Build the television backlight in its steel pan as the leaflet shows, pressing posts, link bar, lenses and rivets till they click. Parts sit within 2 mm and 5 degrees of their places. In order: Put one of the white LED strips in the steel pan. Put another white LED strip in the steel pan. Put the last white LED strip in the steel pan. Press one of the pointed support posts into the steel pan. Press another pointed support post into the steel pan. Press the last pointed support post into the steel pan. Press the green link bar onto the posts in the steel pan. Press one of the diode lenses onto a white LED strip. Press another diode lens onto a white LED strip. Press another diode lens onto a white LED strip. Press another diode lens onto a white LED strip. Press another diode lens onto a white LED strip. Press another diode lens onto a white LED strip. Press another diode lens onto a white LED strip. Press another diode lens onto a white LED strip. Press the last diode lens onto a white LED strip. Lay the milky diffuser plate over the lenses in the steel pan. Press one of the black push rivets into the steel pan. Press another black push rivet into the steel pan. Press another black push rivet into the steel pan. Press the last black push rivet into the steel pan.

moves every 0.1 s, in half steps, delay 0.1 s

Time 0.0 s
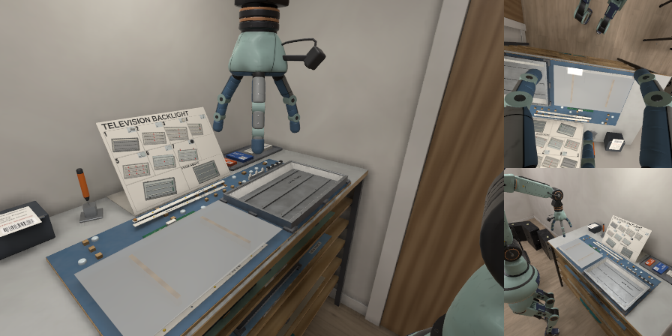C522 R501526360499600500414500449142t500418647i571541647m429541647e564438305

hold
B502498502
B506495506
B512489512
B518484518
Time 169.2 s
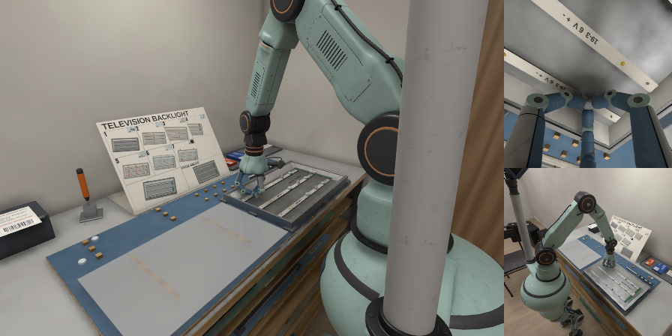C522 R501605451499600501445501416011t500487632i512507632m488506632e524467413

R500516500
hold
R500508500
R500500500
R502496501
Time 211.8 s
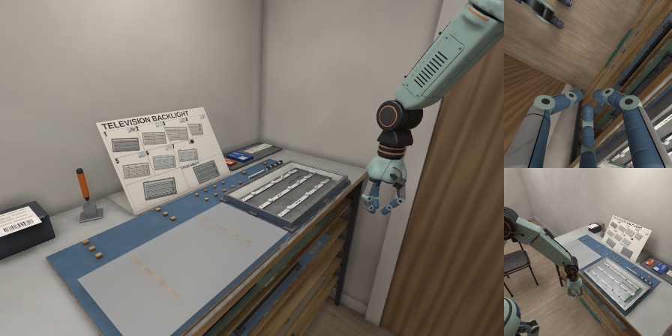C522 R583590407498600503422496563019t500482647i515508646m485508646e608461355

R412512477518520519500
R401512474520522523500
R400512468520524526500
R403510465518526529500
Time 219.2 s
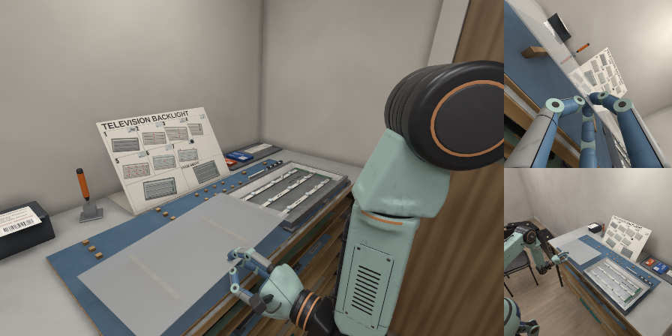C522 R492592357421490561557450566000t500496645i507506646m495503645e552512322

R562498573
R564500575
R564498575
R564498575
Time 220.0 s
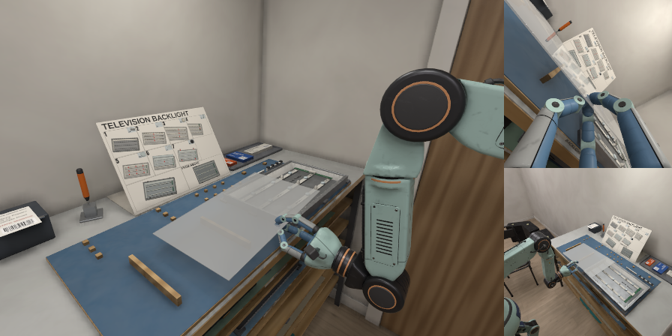C522 R519592388422486561558451564000t500495645i508506646m495503645e565514354

R565498573
R565498573
R565500576
R565500576
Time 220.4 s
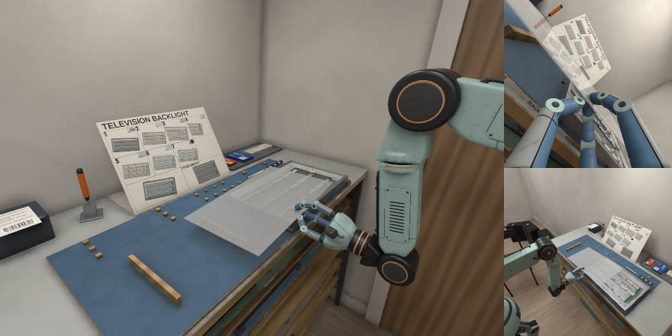C522 R535592407422486561559451564000t500495645i508506646m495503645e581514373

R564498575
R564498575
R562500573
R560502569
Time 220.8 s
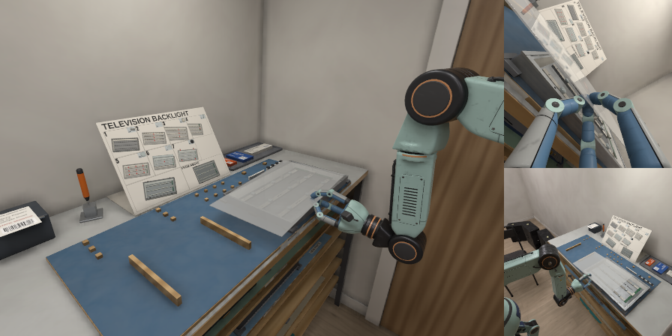C522 R547592422422486561559451564000t500495645i508506646m495503645e593514382

R555504563
R547506554
R537506544
R524504531
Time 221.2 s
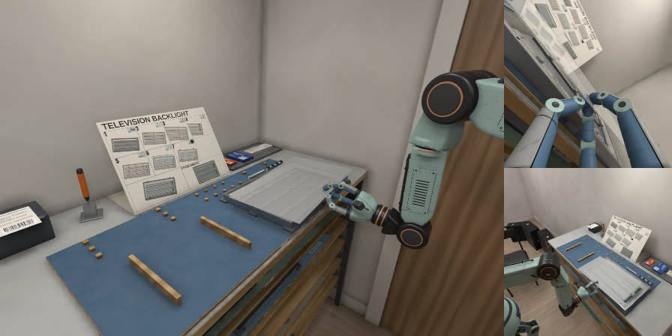C522 R559593436422486561559451564000t500495645i508506646m495503645e606515389

R515502519
R508502509
hold
hold
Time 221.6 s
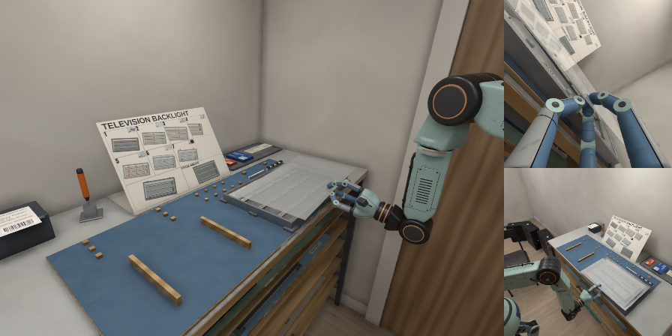C522 R563593441422486561559451564000t500496645i508506646m495503645e610516391

hold
hold
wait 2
R500502500502502501500
R500506500500504500500
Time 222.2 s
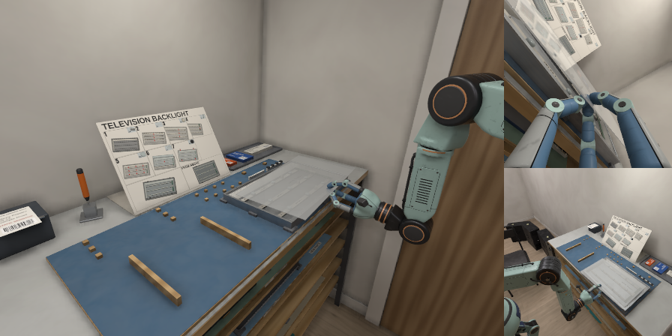C522 R563594441422486561559451564000t500496645i508506646m495503645e610516391

R498510499498504499500
R498510499496502495500
R500510500493502492500
R500508500492500491500
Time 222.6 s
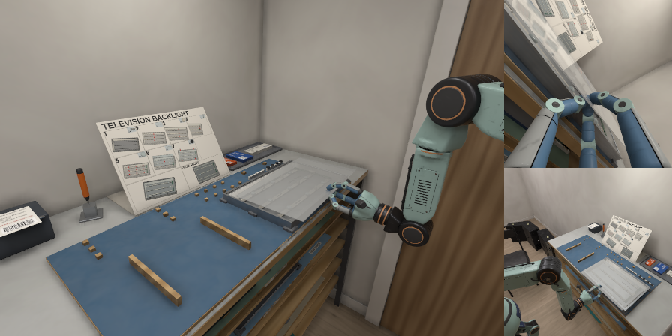C522 R563596441423489563559450564000t500496645i508506646m495503645e609516390

R500508500492500491500
R500506500491500488500
R500506500490500487500
R499504502488500486500
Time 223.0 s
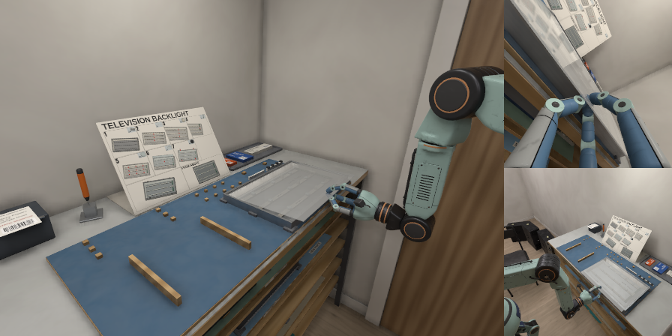C522 R563598441423501564555450567000t500496645i507506646m495503645e610510389

R500504500488500486500
R500502500488500486500
R500502500488500486500
R500502500488500486500
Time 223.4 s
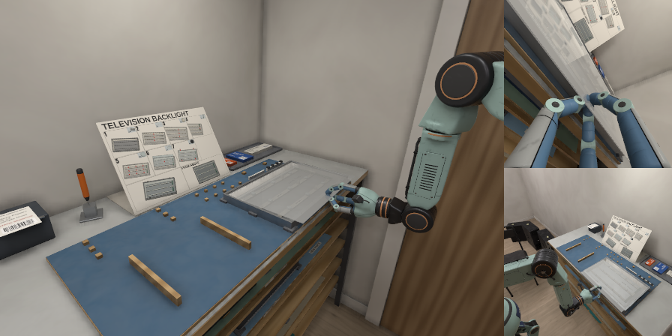C522 R563599441424513563550451571000t500495645i507506646m496503645e610505388

R500502500490500487500
R500500500492500491500
R500500500
R500500500497500498500
